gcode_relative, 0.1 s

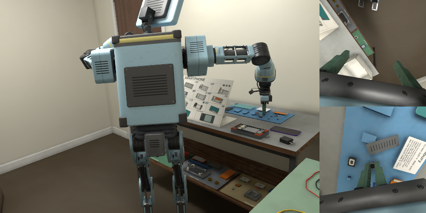R 242 -692 27, 1 0 -100, 96 -28 1, 10. L 400 163 364, 0 0 -100, 0 100 0, 110. Base. Camera -1405 -126 613, 96 7 -29, 4 -100 -9

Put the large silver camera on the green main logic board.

T1 G91 G1 X0.5 Y0.8 Z6.1 A0.0 B0.0 C0.0 S8.0
